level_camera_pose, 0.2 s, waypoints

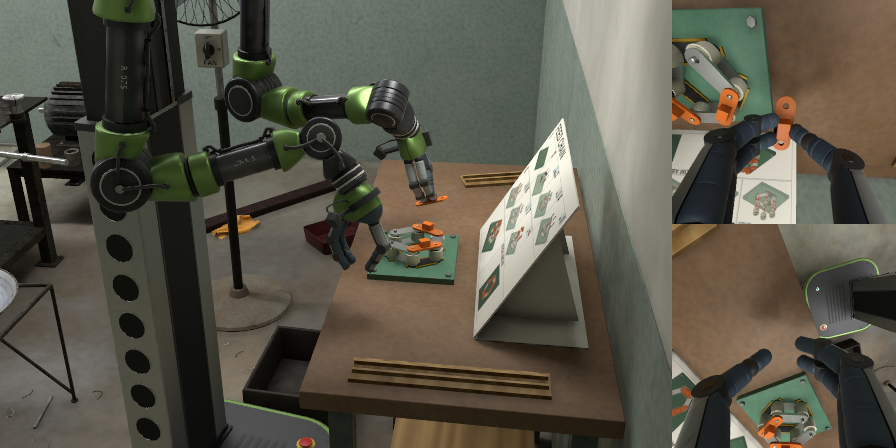R 22 724 1318, 0 100 0, -86 0 51, 26, tips 0 -22 145, 12 21 146, -12 21 146. L 178 724 1612, 31 94 -12, 28 3 96, 10, tips 0 13 146, 12 -13 146, -12 -14 146. Base. Camera 820, -1 44 90, 100 3 0
R505681579500600500414500551026t500500500i500500500m500500500 L544681653531594488528503596010t500500500i500500500m500500500 B500500500

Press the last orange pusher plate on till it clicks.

Rm500501500 L538680644509600495567498575000t500495498i500505498m500504499
